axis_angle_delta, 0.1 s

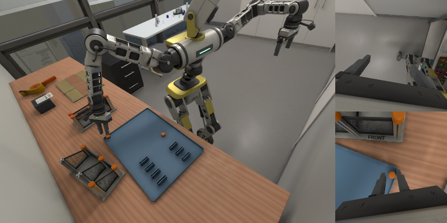R -43 -623 880, 22 -26 -94, -77 -64 0, 29. L 300 431 1069, 0 0 -100, 0 -100 0, 110. Base. Camera 676 -583 1551, -63 34 -70, 58 80 -13

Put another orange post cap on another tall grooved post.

right position: 0.1 0.1 0.0; rotation: 0.00 0.00 1.00 9.5
left position: 0.0 0.0 0.0
